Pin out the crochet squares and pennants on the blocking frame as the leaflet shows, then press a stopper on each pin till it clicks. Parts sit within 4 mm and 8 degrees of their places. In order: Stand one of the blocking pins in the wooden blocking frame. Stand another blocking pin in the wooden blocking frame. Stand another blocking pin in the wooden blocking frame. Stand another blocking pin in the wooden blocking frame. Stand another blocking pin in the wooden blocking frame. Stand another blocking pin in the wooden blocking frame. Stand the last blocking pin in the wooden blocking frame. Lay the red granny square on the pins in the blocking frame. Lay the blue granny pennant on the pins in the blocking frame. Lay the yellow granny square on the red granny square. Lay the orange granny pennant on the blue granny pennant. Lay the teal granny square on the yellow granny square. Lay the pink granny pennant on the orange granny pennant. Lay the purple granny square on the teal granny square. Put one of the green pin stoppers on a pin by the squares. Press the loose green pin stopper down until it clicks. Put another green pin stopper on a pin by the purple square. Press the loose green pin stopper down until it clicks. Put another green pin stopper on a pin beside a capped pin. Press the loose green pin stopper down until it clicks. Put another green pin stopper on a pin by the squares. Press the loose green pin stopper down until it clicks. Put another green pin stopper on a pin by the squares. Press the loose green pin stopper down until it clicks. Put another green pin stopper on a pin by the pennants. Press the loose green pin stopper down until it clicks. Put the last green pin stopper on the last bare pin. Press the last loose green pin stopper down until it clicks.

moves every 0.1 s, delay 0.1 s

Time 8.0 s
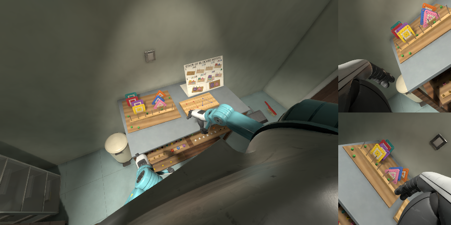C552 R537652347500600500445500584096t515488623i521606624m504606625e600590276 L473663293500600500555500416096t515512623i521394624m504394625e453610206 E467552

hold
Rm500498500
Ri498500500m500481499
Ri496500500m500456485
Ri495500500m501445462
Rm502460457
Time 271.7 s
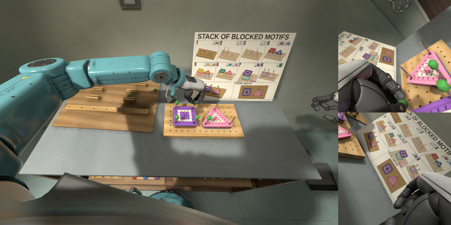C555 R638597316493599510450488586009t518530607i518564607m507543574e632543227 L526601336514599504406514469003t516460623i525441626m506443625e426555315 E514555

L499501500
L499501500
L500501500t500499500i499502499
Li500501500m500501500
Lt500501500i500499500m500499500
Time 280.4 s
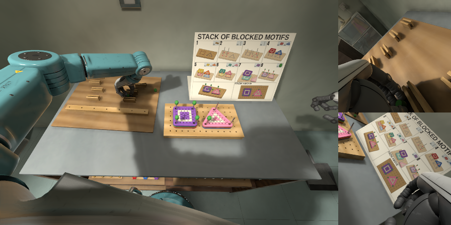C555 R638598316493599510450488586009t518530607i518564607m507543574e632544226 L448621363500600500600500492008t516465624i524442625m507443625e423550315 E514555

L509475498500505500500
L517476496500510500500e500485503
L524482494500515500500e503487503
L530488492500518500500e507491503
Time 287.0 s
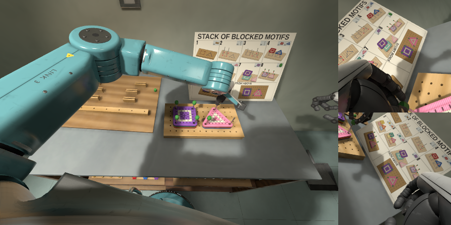C555 R638597316493599510450488586009t518530607i518564607m507543574e632543226 L552600335504600506439507421007t515465625i524443626m507443625e463539316 E514555

Li499504499m499505499
Lt500494498
Li500503499m500505498
Lt500496499i500502499m500504498
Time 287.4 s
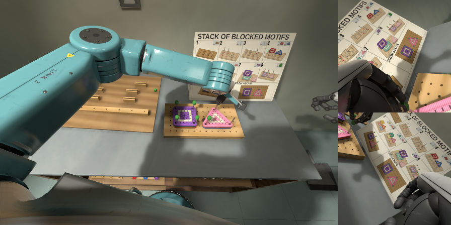C555 R638597316493599510450488586009t518530607i518564607m507543574e632543226 L552600335504600506439507421003t516463624i523445625m506444626e463539316 E514555

Lt500498500i500501500m500503499
L499502500
L498506500t500498499i500499500
L498509500m500502499
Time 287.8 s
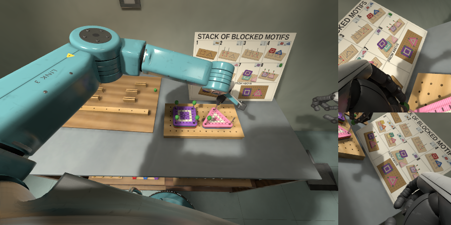C555 R638597316493599510450488586009t518530607i518564607m507543574e632543226 L552600335504600506439507421004t515464624i524446625m506444626e463539316 E514555

L499511499t499499500
L498512499500500499500
L498513498502500497500t500495499i500502500m500504498
L498512498503500497500t501491498i499503500
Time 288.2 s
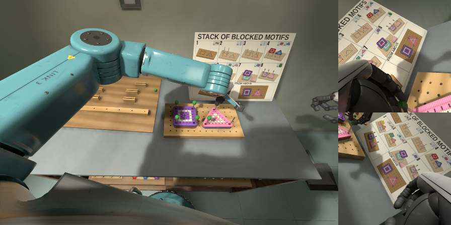C555 R638597316493599510450488586009t518530607i518564607m507543574e632544227 L552602335505600507439509421007t515466625i524444625m506445625e462541316 E514555

Lt501492498m500502500
Lt500493498m500501500
Lt500494498
Lt500495499i499504499
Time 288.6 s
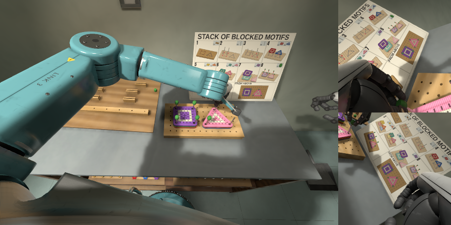C555 R638597316493599510450488586009t518530607i518564607m507543574e632544227 L552603335508599510439513422008t515466625i524443626m506445625e461542317 E514555

Lt501496499m500501500
Lt501497499i499504498
L500503501
L500502502
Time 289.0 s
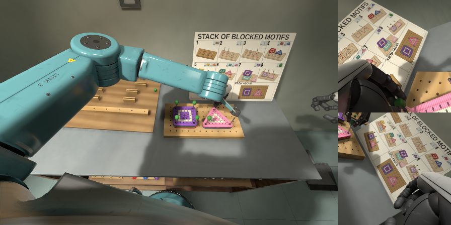C555 R638597316493599510450488586009t518530607i518564607m507543574e632543226 L551604335508599510439513422008t514466625i524442626m506445625e461542316 E514555

L501501502t501493499i499505499
L501500503t502489497i499506498m500503499
L501499503t502486496i498508497m500504498
Lt502490497i499507498m500504499
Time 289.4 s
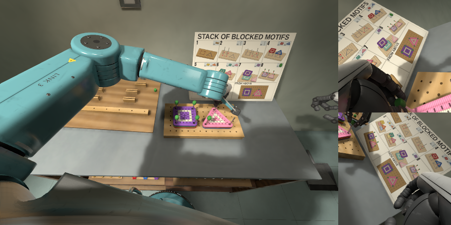C555 R638597316493599510450488586009t518530607i518564607m507543574e632543226 L552604336508599510439512422007t515466625i524442626m506445625e461542316 E514555

Lt501495499i499504499m500502499
Lt500501500i500501500m500499500
Lt500502500i500499500m500498500
Lt500502500i500498500m500497500
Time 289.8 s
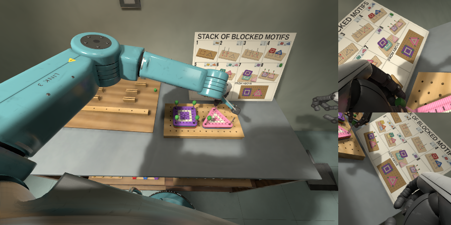C555 R638597316493599510450488586009t518530607i518564607m507543574e632543226 L552603336508599509439512422007t514466625i525442626m506445625e461542316 E514555

Lt500502500i500498500m500497500
Lt500503500i499497500m500496500
Lt501504500i499494499m500493500
Lt501502500i500496499
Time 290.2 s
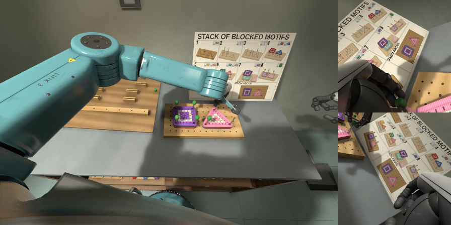C555 R638597316493599510450488586009t518530607i518564607m507543574e632543226 L552603336508599510439512422013t514469625i524439626m506442625e461542316 E514555

hold
hold
hold
hold
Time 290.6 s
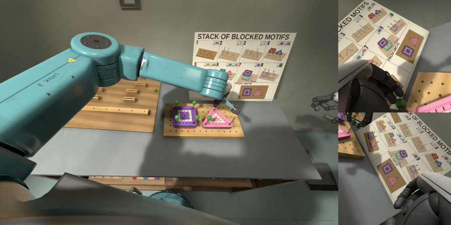C555 R638597316493599510450488586009t518530607i518564607m507543574e632543226 L552603336508599509439512422020t515471625i524435625m506436625e461542316 E514555

L500499499498500502500i500501500
L501497498495501504500
L501496498494501505500
L501496497494500505500
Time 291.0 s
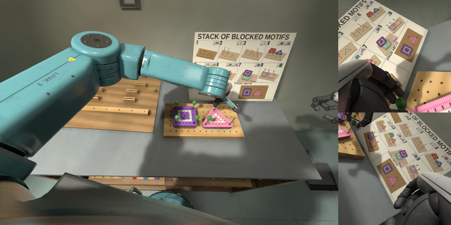C555 R638597316493599510450488586009t518530607i518564607m507543574e632543226 L552603336505600506439508422020t515471625i524436625m506436625e462541316 E514555

L501498498496500503500
hold
hold
hold
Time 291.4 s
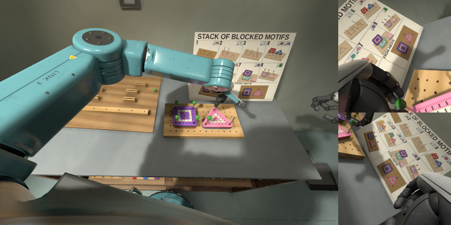C555 R638597316493599510450488586009t518530607i518564607m507543574e632543226 L552602335500600500438501421020t515471625i524436625m506436625e464540316 E514555

Lt500494500i500505500m500504500
hold
Lt500494500i499505500m500504500
Lt500495500i499506500m500504500
Lt500500499i500502500m500504500
